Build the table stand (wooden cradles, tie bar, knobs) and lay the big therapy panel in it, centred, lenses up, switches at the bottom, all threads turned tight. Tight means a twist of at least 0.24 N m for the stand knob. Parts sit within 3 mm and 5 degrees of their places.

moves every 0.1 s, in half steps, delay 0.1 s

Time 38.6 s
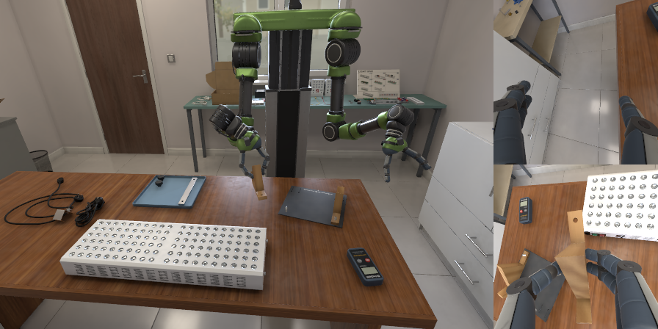C527 R509617469521590462402519491024t500479644i512520646m488521646e493617561 L653630483527572436408538504126t500575645i512426647m488426647e610620583

R604534642539532517500
R612532627533542515500
R620536604524550511500
R625550581515554506500
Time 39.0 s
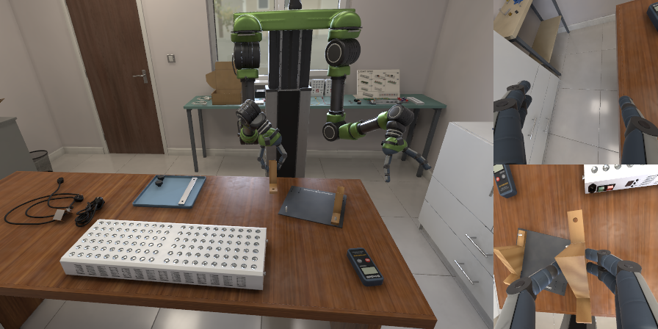C527 R523623488508597476401510511024t500479644i512520646m488521646e498619573 L653630483527572436408538504126t500575645i512426647m488426647e610620583

R612572558507546503500
R582598538502532500500
R550606523500518498500
R522600511500508498500
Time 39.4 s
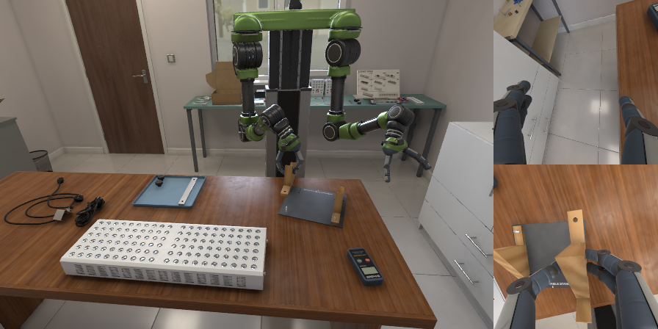C527 R541637498500598479407507535024t500479644i512520646m488521646e497621589 L653630483527572436408538504126t500575645i512426647m488426647e610620583

R507574505
hold
hold
hold
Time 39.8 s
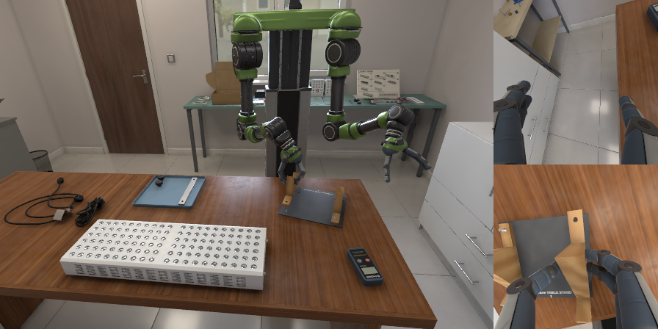C527 R542646499500598479407507536024t500479644i512520646m488521646e496620592 L653630483527572436408538504126t500575645i512426647m488426647e610620583

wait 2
R500504502502502498500
R501510504503504495500
R501514504503504493500t500525490i500474488m500474488
R501514504
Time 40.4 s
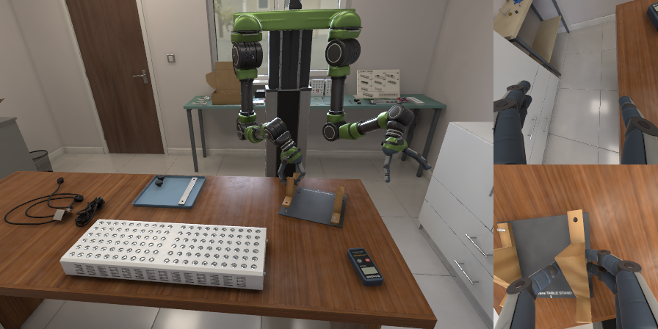C527 R542647499501598480407508537024t500479644i512520646m488521646e495620593 L653630483527572436408538504126t500575645i512426647m488426647e610620583

R501512504502502498500
R501512504
R500514502
R498518502
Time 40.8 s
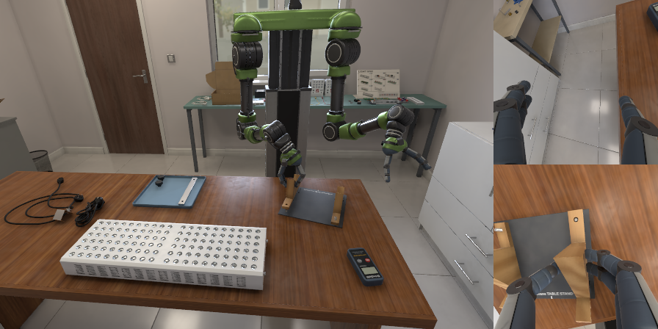C527 R542650499502598481408509538024t500479644i512519646m488520646e495620594 L653630483527572436408538504126t500575645i512426647m488426647e610620583

R496522503500498500500
R496526503
R500522500500500498500
R502514500500504498500
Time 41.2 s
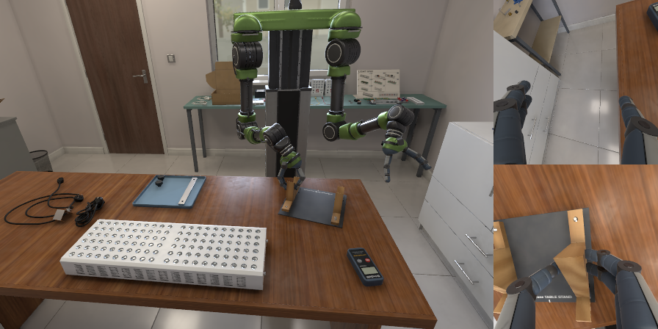C527 R542653499502598481408509538024t500479644i512519646m488520646e495620595 L653630483527572436408538504126t500575645i512426647m488426647e610620583

R500508500
R498508502500498500500t500527488m500476489
R498504502500498500500
R498504502
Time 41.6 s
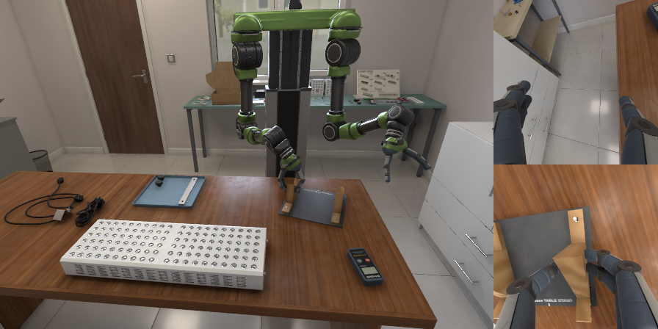C527 R542656499503598481408510538024t500478644i512519646m488520646e495620595 L653630483527572436408538504126t500575645i512426647m488426647e610620583

hold
hold
R500502502
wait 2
Rt500514495i500487495m500487495
Rt500501500i500499500m500499500
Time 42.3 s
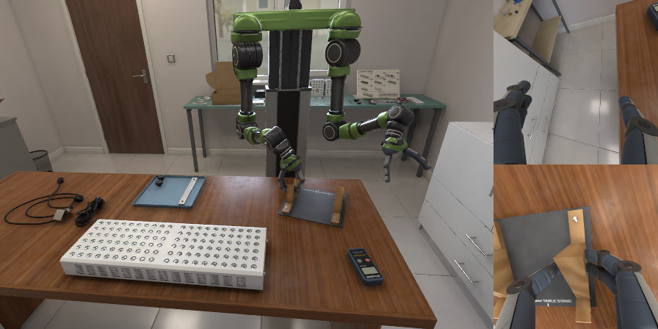C527 R542656499503598481408510538025t500478644i512520646m488520646e495620595 L653630483527572436408538504126t500575645i512426647m488426647e610620583

Rt500499500i500501500m500501500
Rt500497500i500502500m500502500
Rt500497500i500503500m500503500
Rt500497500i500503500m500503500
Rt500499500
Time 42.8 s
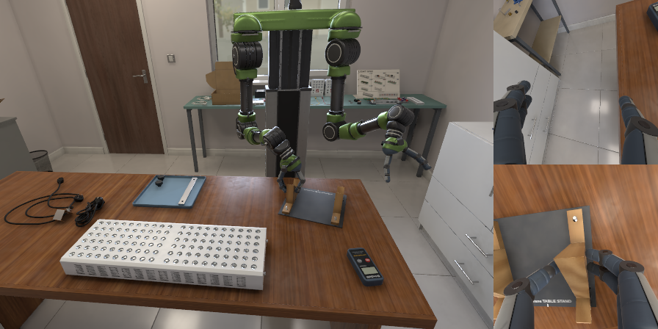C527 R542656499502598481408510538031t500475645i512523646m488524646e495620595 L653630483527572436408538504126t500575645i512426647m488426647e610620583

Rt500499500i500503500m500502500
Rt500498500i500503500m500502500
Rt500498501m500502501
R501486504t500498501i500502501m500502501
R501462510
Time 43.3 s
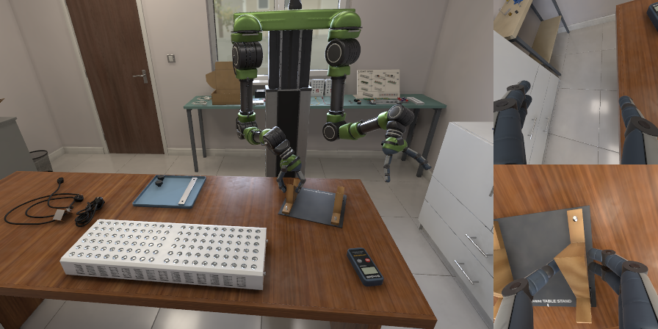C527 R542656499503598481408510538038t500472645i512527646m488527647e495620595 L653630483527572436408538504126t500575645i512426647m488426647e610620583

R488436514500492500500i500501500
R460416516500480500500
R427418513502460502500
R398438507504440501500
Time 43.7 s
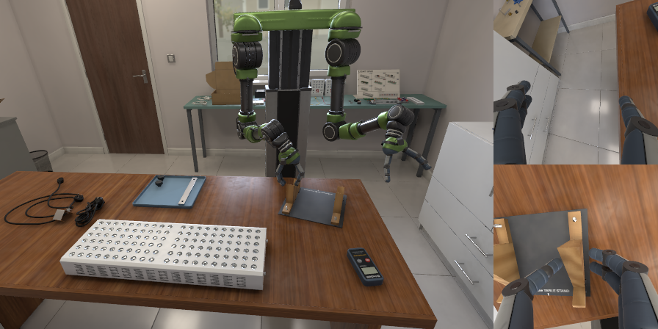C527 R539646501504598481406510533039t500471646i512528646m488528647e495620595 L653630483527572436408538504126t500575645i512426647m488426647e610620583

R389458488500432500500
R397472462492434497500
R409476430479444495500
R420474396465456495500
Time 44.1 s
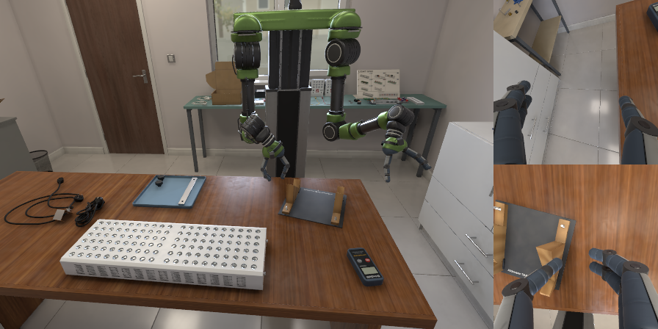C527 R522639496512597481401511495039t500471646i512528646m488528647e498621585 L653630483527572436408538504126t500575645i512426647m488426647e610620583

R418472370453464499500
R415472359446468506500
R405476360444468518500
R396482370444466532500
